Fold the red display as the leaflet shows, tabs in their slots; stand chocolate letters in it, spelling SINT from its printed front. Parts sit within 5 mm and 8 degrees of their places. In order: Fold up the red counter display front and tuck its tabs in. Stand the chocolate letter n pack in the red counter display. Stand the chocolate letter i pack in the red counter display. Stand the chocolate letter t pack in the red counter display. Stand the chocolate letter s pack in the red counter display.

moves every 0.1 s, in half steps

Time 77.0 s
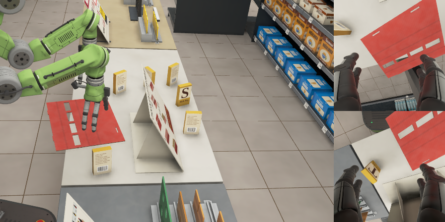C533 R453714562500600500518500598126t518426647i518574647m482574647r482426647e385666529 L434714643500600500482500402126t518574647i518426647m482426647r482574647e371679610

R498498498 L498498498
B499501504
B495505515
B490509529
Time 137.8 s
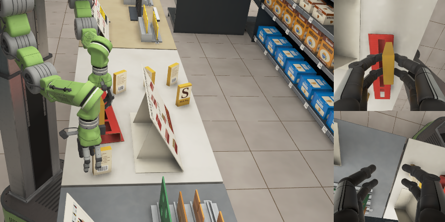C533 R455719510500600500462499593055t519464647i518535646m482536647r482465647e405675564 L451722601500600501405500469016t519514647i518482647m482483646r482515646e426671671

B469548498
B467550498
B467549499
B469546499
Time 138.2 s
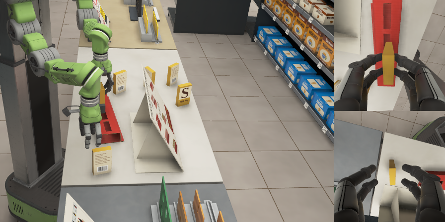C533 R452718537500600500463500593055t519464647i518535646m482536647r482465647e402674589 L448721628500600500405500469016t519514647i518482647m482483646r482515646e423671696

B474540498
B480531499
B487520499
B494509500
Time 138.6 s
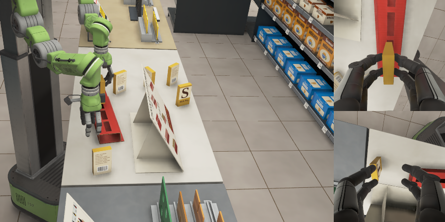C533 R450718551500600499463501593055t519464647i518535646m482536647r482465647e400674605 L447721642500600499405500469016t519514647i518482647m482483646r482515646e421671712

hold
hold
hold
hold
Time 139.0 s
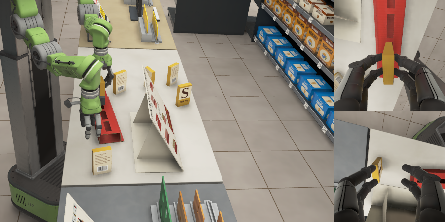C533 R450719549500600500463500593055t519464647i518535646m482536647r482465647e400674605 L447722640500600500405500469016t519514647i518482647m482483646r482515646e421671713

hold
hold
hold
hold
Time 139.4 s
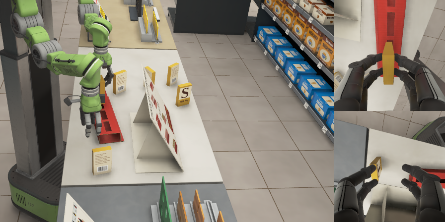C533 R450718551500600500463500593055t519464647i518535646m482536647r482465647e400674606 L447722642500600500405500469016t519514647i518482647m482483646r482515646e421671713

hold
L503502504493502505500
L508504511484502511500
L511506516476502515500
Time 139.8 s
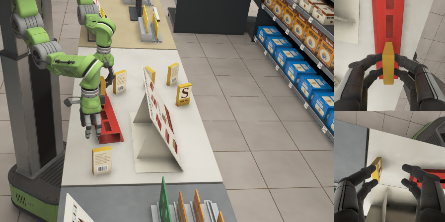C533 R450719550500600500463500593055t519464647i518535646m482536647r482465647e400674606 L448722642494600492405492471016t519514647i518482647m482483646r482515646e421672716

L511508516476504515500
L508510513480502512500
L506512509487502508500
L502510510
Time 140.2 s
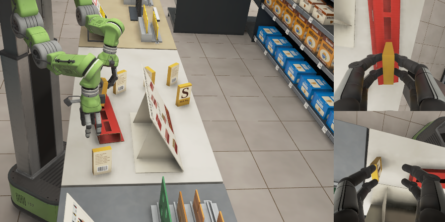C533 R450718550500600500463500593055t519464647i518535646m482536647r482465647e400674606 L449725644486597480405481474016t519514647i518482647m482483646r482515646e419676721

L498508511499500496500
L489508508504498487500
L482506503508498480500
L480510494516498479500
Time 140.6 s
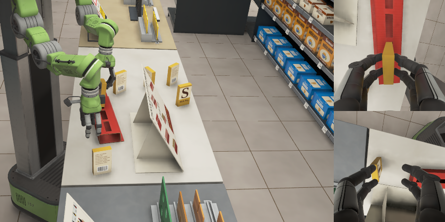C533 R450718550500600500463500593055t519464647i518535646m482536647r482465647e400674606 L447727645496599485404492473016t519514647i518482647m482483646r482515646e417676724

L483516483523498483500t499482492
L492520479523500494500
L500524480521500502500
L502526487513500504500
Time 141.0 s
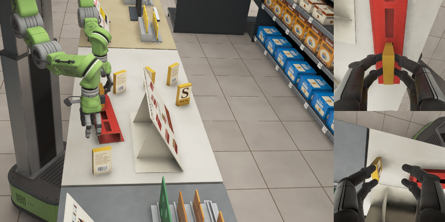C533 R450719550500600500463500593055t519464647i518535646m482536647r482465647e400674606 L446732640500600502404500472016t518514647i518482647m482483646r482515646e421675714

L499526496
L498524502
L497520505
L498516502
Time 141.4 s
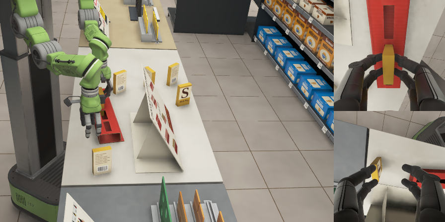C533 R450718550500600500463500593055t519464647i518535646m482536647r482465647e400674606 L446738640500600502404500472016t518514647i518482647m482483646r482515646e422677712

L500510500
L500504500
hold
hold
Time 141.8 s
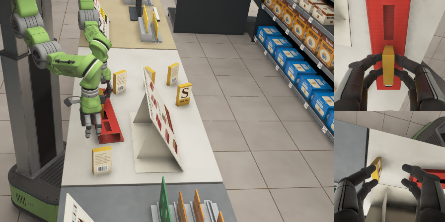C533 R450718550500600500463500593055t519464647i518535646m482536647r482465647e400674606 L446739640500600502404500472016t518514647i518482647m482483646r482515646e422677712

L499500504
R500498502 Lt500486495i500521492m500520492r500483493
R513506493 Lt500495498i500507498m500507498r500494498
R527516481 Lt500501500i500499500m500499500r500501500
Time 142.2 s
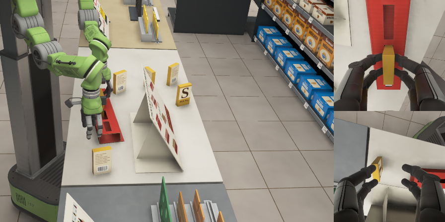C533 R452720549500600500463500593055t519464647i518535646m482536647r482465647e401674605 L446738640500600502404500472017t518515647i518481647m482482647r482515646e422677712

R543524467 Li500499500m500499500r500501500
R552530462 L500500502t500501500i500499500m500499500r500501500
R541524470 L500494502t500502500i500498500m500498500r500502500
R523512483 L498482502t500507500i500495500m500495500r500505500
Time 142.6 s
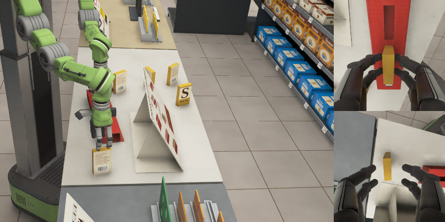C533 R461726541499600501463499593055t519464647i518535646m482536647r482465647e408672597 L447738640500600502404500472023t518517647i518479647m482480647r482518646e422677712

R509502496 L499460504t500512499i500490499m500489500r500511500
L502444510500496500500t500515499i500486499m500485500r500515500
L515446528500486500500t500513499i500488500m500487500r500513500
L533456547500472500500i500494500m500494500
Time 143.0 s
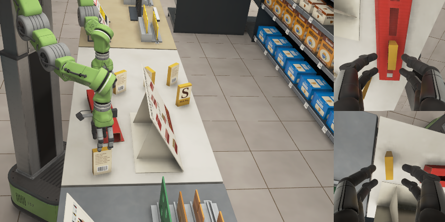C533 R462726541500600500463500593055t519464647i518535646m482536647r482465647e409672597 L449727644500600501406500465053t518534646i518465647m482465647r482533646e421674714

L554472569500456500500t500503500r500504500
L570486589502444500500
L580496599502436500500
L584500598502436498500
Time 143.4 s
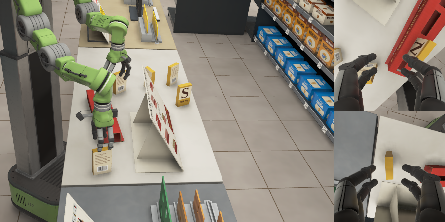C533 R462726541500600500463500593055t519464647i518535646m482536647r482465647e409672597 L464724662499600500430499429055t518536647i518465647m482465647r482535646e419673722

L587502595502436498500
L591504593502434498500
L594502588504434497500
L596502586504436497500
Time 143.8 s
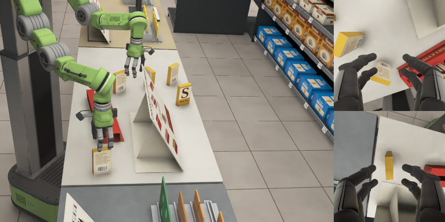C533 R462726541500600500463500593055t519464647i518535646m482536647r482465647e409672597 L485725681499600500471500404055t518536647i518465647m482465647r482535646e419674722

L598502585502436498500
L598502587502436498500
L596502588502434498500
L594500588502432498500
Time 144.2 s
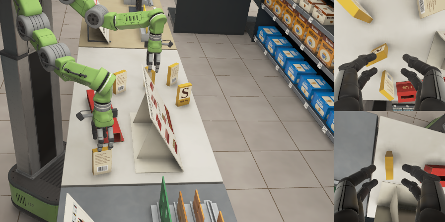C533 R462726541500600500463500593055t519464647i518535646m482536647r482465647e409672597 L506725700499600500520500402055t518536647i518465647m482465647r482535646e431675720

L592500590502432498500
L592502590502432498500
L590502587502436498500
L582500580502440498500
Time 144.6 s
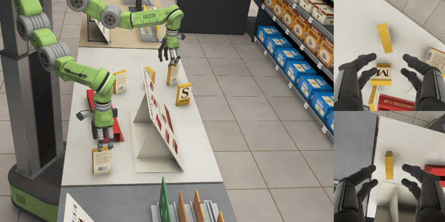C533 R462726541500600500463500593055t519464647i518535646m482536647r482465647e409672597 L525726718499600499564501423055t518536647i518465647m482465647r482535646e448674722

L561500562502454498500
L538500542502470498500
L518498521502484498500
hold
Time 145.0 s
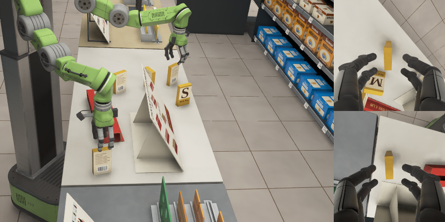C533 R462726541500600500463500593055t519464647i518535646m482536647r482465647e409672597 L533726726499600500578501437055t518536647i518465647m482465647r482535646e457673724

hold
hold
R498500498 L498508500500500498500t500497500i500503500m500503500r500497500
L498518500t500495500i500505500m500505500r500495500
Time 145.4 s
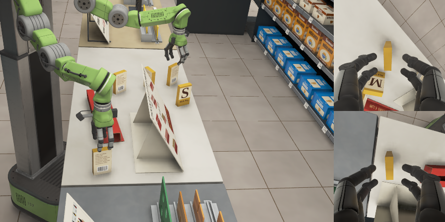C533 R462726541500600500463500593055t519464647i518535646m482536647r482465647e409672597 L533727726500600500578500437052t518534647i518466647m482466647r482534646e456673724

L496532503t500495500i500505500m500505500
R498500500 L496542503t500495500i500505500m500505500r500495500
L496546501500498500500t500495500i500505500m500506500r500495500
L496544501t500495500i500505500m500506500r500495500
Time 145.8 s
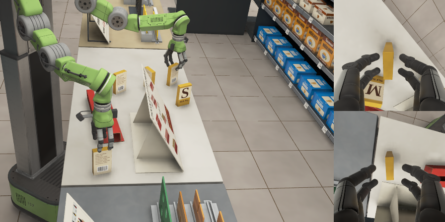C533 R462726541500600500463500593055t519464647i518535646m482536647r482465647e409672597 L532737726499600500578501438040t518527647i518472647m482472647r482528646e456677724

R498498500 L496534501t500495500i500505500m500506500r500495500
L496520501t500495500i500505500m500506500r500495500
L498508502t500495500i500505500m500506500r500495500
Lt500495500i500505500m500506500r500495500
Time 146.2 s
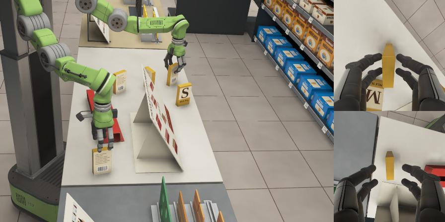C533 R462726540500600500463500593055t519464647i518535646m482536647r482465647e409672596 L532741726500600500578500438027t518521647i518478647m482479647r482522646e455679724

Lt500495500i500505500m500506500r500495500
Lt500495500i500505500m500506500r500495500
Lt500495500i500505500m500503500r500495500
Lt500499500i500501500m500503499r500499500
L498498500t500493497i500511496m500512495r500490496
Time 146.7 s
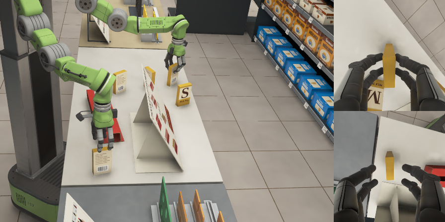C533 R462726540500600500463500593055t519464647i518535646m482536647r482465647e409672596 L532741726500600500578500438019t518517647i518481647m482483648r482518647e455679724

L498496500t500487494i500520491m500521490r500481492
L498484500t500483492i500525488m500526487r500475488
L497472496i500524489m500525488r500476489
L492464481500506500500
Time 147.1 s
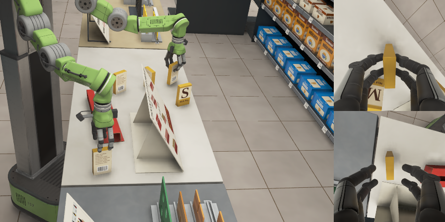C533 R462726540500600500463500593055t519464647i518535646m482536647r482465647e409672596 L532739726500600500578500438016t518515646i518483646m482485646r482517646e455678724

L484458460500512500500r500477490
L474458430500522500500
L468460404500530500500
L454464395500536500500
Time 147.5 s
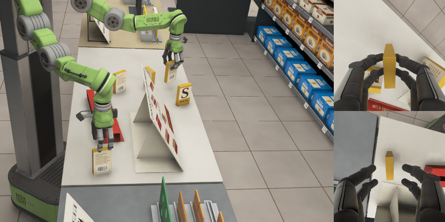C533 R462726541500600500463500593055t519464647i518535646m482536647r482465647e409672596 L528730711500600500568500426016t518515646i518483646m482485646r482517646e451676720

L442468397500542500500
L425470406498546502500
L411470417498550502500
L402472423498552502500
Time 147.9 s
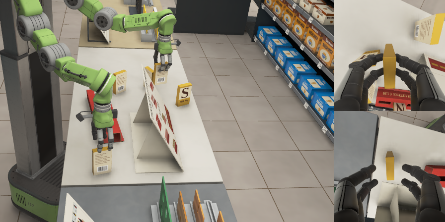C533 R462726540500600500463500593055t519464647i518535646m482536647r482465647e409672596 L512723691501600500539500408016t518515646i518483646m482485646r482517646e440675716

L398472426498554502500
L396472426500556502500
L398474426500556502500
L404474421498558502500
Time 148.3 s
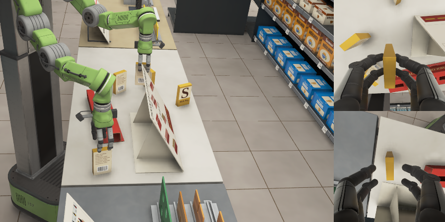C533 R462726540500600500463500593055t519464647i518535646m482536647r482465647e409672596 L490717674501600501499501400016t518515646i518483646m482485646r482517646e428672716

L413474415498558502500
L423476405498560502500
L434480399498560502500
L453490391498562502500
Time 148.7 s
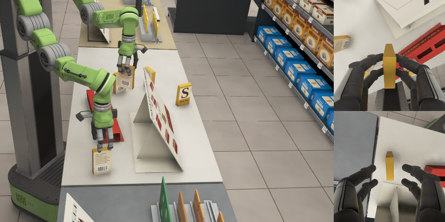C533 R462726540500600500463500593055t519464647i518535646m482536647r482465647e409672596 L473712654501600500456501410016t518515646i518483646m482485646r482517646e427669712

L466502384498564502500
L473514387498566502500
L470524398498564500500
L450532420496560501500
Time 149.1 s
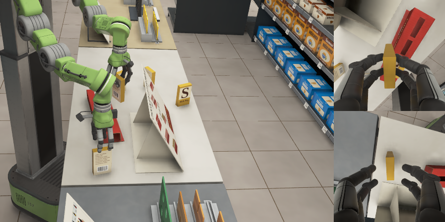C533 R462726540500600500463500593055t519464647i518535646m482536647r482465647e409672596 L467715629500600502419501441016t518515646i518483646m482485646r482517646e432666696

L430536444496554501500
L433534468496538501500
L450530485496524501500
L477522494498512500500
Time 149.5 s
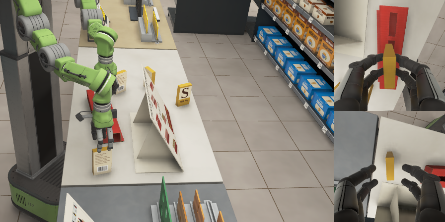C533 R462726540500600500463500593055t519464647i518535646m482536647r482465647e409672597 L453722620500600501405500468016t518515646i518483646m482485646r482517646e428669693

L494512499498504500500
L500504502m500524490
hold
hold
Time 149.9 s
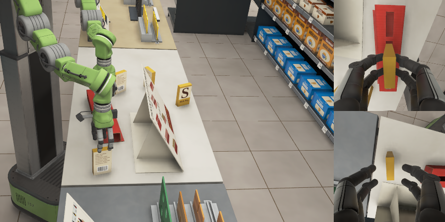C533 R462726540500600500463500593055t519464647i518535646m482536647r482465647e409672596 L453724620500600500405500470016t518515646i518483646m482485646r482517646e428670693

L498498502
hold
hold
L501498504
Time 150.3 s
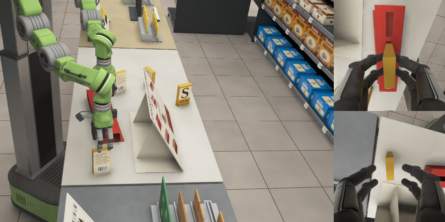C533 R462726540500600500463500593055t519464647i518535646m482536647r482465647e409672596 L453724620500600500405500470016t518515646i518483646m482485646r482517646e428670693

R499496504
R499496506
hold
hold
hold
